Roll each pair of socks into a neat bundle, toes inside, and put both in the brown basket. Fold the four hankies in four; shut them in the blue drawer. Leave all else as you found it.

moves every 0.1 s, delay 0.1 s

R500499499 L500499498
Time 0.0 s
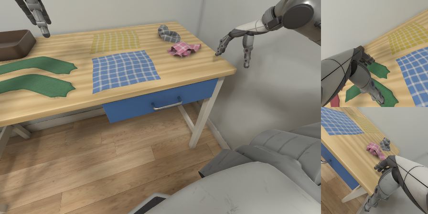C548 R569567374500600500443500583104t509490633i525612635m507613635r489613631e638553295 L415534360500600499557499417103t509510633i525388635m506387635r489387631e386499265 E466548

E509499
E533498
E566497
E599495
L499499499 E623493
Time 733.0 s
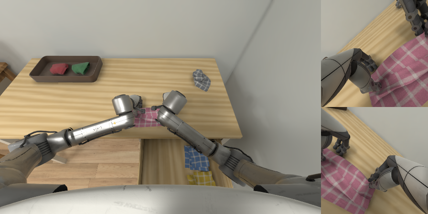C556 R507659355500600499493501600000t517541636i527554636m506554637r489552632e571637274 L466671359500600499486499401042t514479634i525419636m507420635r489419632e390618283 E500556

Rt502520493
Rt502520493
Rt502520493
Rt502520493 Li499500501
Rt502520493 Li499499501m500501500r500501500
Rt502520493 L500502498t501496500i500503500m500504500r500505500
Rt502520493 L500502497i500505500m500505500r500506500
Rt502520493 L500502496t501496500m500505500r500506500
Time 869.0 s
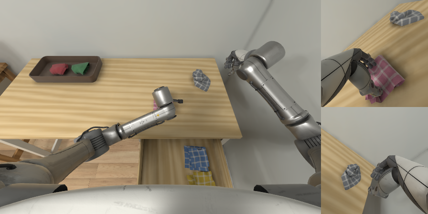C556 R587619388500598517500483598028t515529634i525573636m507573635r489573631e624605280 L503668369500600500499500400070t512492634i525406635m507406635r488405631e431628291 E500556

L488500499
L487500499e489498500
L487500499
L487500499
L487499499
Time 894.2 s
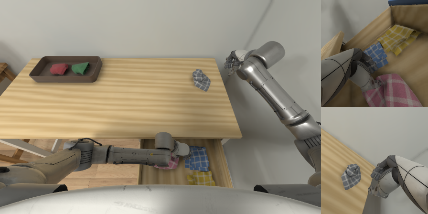C556 R587619389500598517500483598028t515529634i525573636m507573635r489573631e623605280 L529701299497600499400497500029t515472634i525426635m506427636r489426632e422632284 E500556

L508484499500500497500
L503481499500500497500
L499480500500500497500
L497480500500500497500
L497480499500500497500
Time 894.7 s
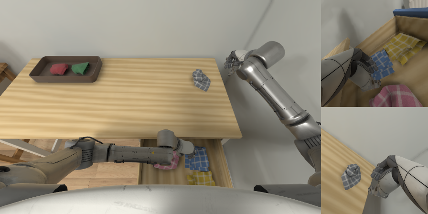C556 R587619389500598517500483598028t515529634i525573636m507573635r489573631e623605280 L532693299502600500400502500029t515472634i525426635m506427636r489426632e421631285 E500556

L497480499500500497500
L496480499500500497500e490494506
L495480500500499497500e490494505
L494481500500499497500
L493481500500498497500
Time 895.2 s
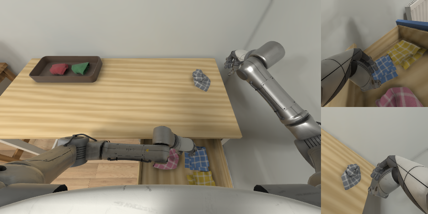C556 R587619389500598517500483598028t515529634i525573636m507573635r489573631e623605280 L531681299509600500400509499029t515472634i525426635m506427636r489426632e415628286 E500556

L493481501500498497500
L492482502500498497500
L490483503501498496500
L490483502501498496500
L489483503500498497500
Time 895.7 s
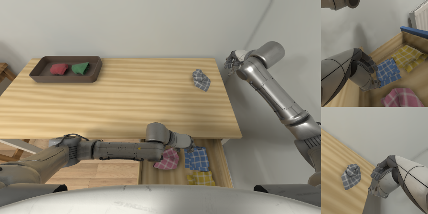C556 R587619389500598517500483598028t515529634i525573636m507573635r489573631e624605280 L527672300515599501401515495029t515472634i525426635m506427636r489426632e407627285 E500556

L489483503500498497500
L488484504500499497500
L488485504500499498500
L490487503500499498500
L493491502500499498500
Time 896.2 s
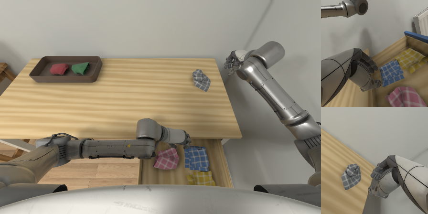C556 R587619389500598517500483598028t515529634i525573636m507573635r489573631e624605280 L521663303520598501402520492029t515472634i525426635m506427636r489426632e400623285 E500556

L496496500
hold
L499499499
hold
L499500499t500501500i500499500m500499500r500499500
L497503498500501501500t499505500i500495500m500495500r500495500
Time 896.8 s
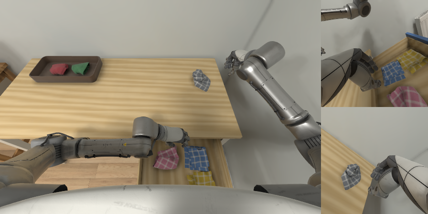C556 R587619389500598517500483598028t515529634i525573636m507573635r489573631e624605280 L520662303521598501403521491030t515472634i525426635m506426636r489425632e399623284 E500556

L495506497500502502500t499508500i500492500m500492500r500492500
L494511497500503502500t499508500i500491500m500491500r500492500
L492515496501504503500
L491516496501504504500
L492515495500505503500
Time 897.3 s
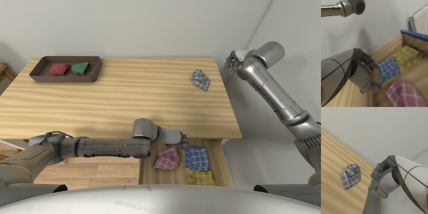C556 R587619389500598517500483598028t515529634i525573636m507573635r489573631e624605280 L517668302516599501401516497048t513481634i525416635m506416636r489416632e398621286 E500556

L493516495500505503500t500501500
L493516495500505504500
L493516495500504504500
L493516495500504503500
L493516494500505503500
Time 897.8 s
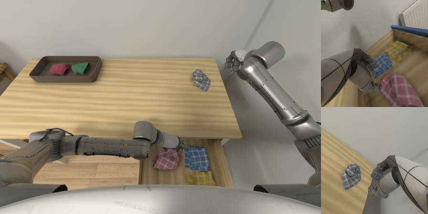C556 R587619389500598517500483598028t515529634i525573636m507573635r489573631e624605280 L513678300510600500401510506049t513482634i525416635m506416636r489416632e398619288 E500556

L494516495500504503500
L494516494500504503500
L494516494500503503500
L494517494501503503500
L495517493501503503500
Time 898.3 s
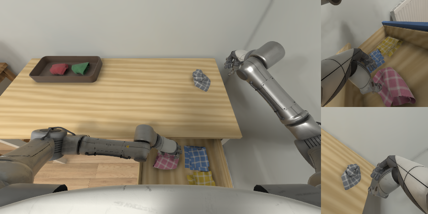C556 R587619389500598517500483598028t515529634i525573636m507573635r489573631e624605280 L510687297504600500401504513049t513482634i525416635m506416636r489416632e399619289 E500556

L496517494501503503500
L497517495500503503500
L497517496
L499516497
L499514497
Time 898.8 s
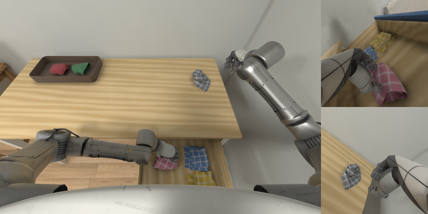C556 R587619389500598517500483598028t515529634i525573636m507573635r489573631e624605280 L508697295500600500401500517049t513482634i525416635m506416636r489416632e401621288 E500556

L499510498
L499505499
hold
hold
hold
L500499497501499500500
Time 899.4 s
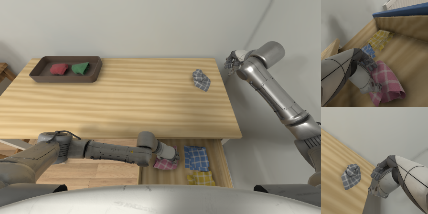C556 R587619389500598517500483598028t515529634i525573636m507573635r489573631e624605280 L508700295500600500401500517049t513482634i525416635m506416636r489416632e402622287 E500556

L500500496500498500500
L499500494500497500500
L499501493500496500500
L499501492500496500500
L499501493501496500500
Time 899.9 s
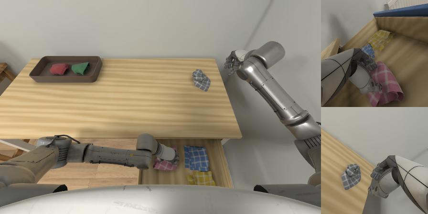C556 R587619389500598517500483598028t515529634i525573636m507573635r489573631e624605280 L508700292500600500401500512049t513482634i525416635m506416636r489416632e401626282 E500556

L499501493501496500500
L499501492500496500500
L499502491500496500500
L499502492500496500500
L499501493500496500500
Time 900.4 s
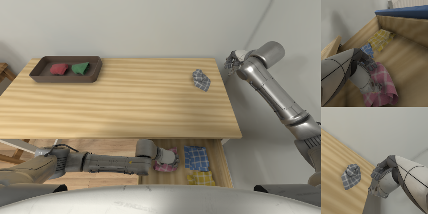C556 R587619389500598517500483598028t515529634i525573636m507573635r489573631e624605280 L508701288500600500400500504049t513482634i525416635m506416636r489416632e400629274 E500556

L498501493500496500500
L498502493501496500500
L499502492501496500500
L499501493500496500500
L499501495
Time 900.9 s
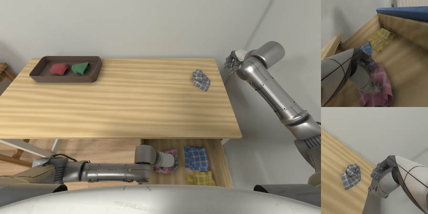C556 R587619389500598517500483598028t515529634i525573636m507573635r489573631e624605280 L508702285499600500400499497049t513482634i525416635m506416636r489416632e400632266 E500556

L499500498500499499500
hold
hold
hold
L500500498500499500500
L500501496
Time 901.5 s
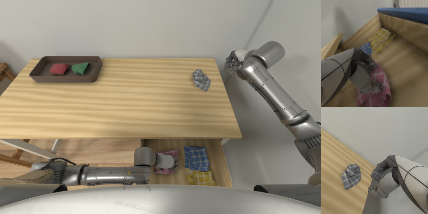C556 R587619389500598517500483598028t515529634i525573636m507573635r489573631e624605280 L508703284500600500400500495049t513482634i525416635m506416636r489416632e400633264 E500556

L499501494501498500500
L499501493501498500500
L499501493500498500500
L499502493500498500500
L499501493500497500500
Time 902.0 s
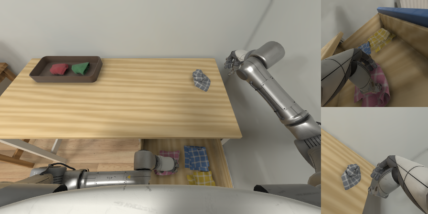C556 R587619389500598517500483598028t515529634i525573636m507573635r489573631e624605280 L508704281500600500400500491049t513482634i525416635m506416636r489416632e400634259 E500556

L499501493500497500500
L499501493500498500500
L498501493500498500500
L499500494
L499500495500499500500
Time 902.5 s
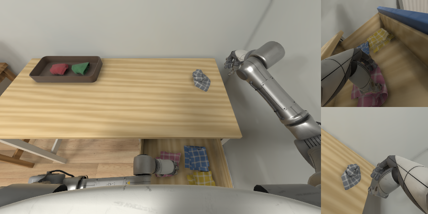C556 R587619389500598517500483598028t515529634i525573636m507573635r489573631e624605280 L507704278500600500401500487049t513482634i525416635m506416636r489416632e400636253 E500556

hold
L499500499
hold
hold
L499494499
L498488499
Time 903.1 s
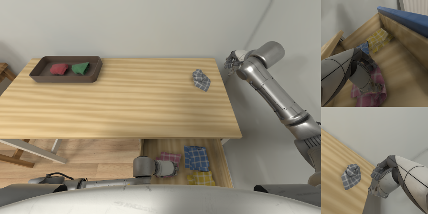C556 R587619389500598517500483598028t515529634i525573636m507573635r489573631e624605280 L507704277500600500401500486049t513482634i525416635m506416636r489416632e400636253 E500556

L497482499
L496478499501500498500
L493477501501500497500
L490478504501500496500
L489479506500500495500
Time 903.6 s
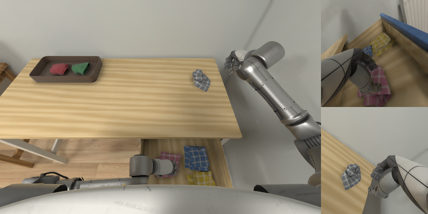C556 R587619389500598517500483598028t515529634i525573636m507573635r489573631e624605281 L505694278503600501401503486049t513482634i525416635m506416636r489416632e394633253 E500556

L488480508500500495500
L486481509501500495500
L486482510501500495500
L487482510501500496500
L487482510501499496500
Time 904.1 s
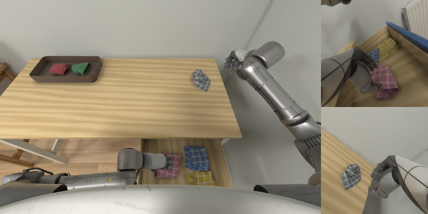C556 R587619389500598517500483598028t515529634i525573636m507573635r489573631e624605280 L499683283512599502402513486049t513482634i525416635m506416636r489416632e384626256 E500556

L487482510500499496500
L488483511500499497500
L488483513501498497500
L488483513501498497500
L488484513500499497500
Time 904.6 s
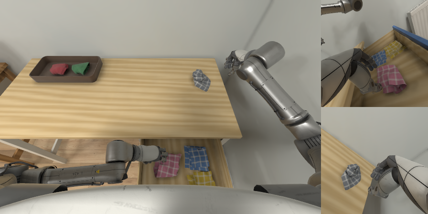C556 R587619389500598517500483598028t515529634i525573636m507573635r489573631e624605280 L492673290519598504403519483049t513482634i525416635m506416636r489416632e375618259 E500556

L488485514500499497500
L488485515501498497500
L488486515501498497500
L488487515501499497500
L488487516501499497500
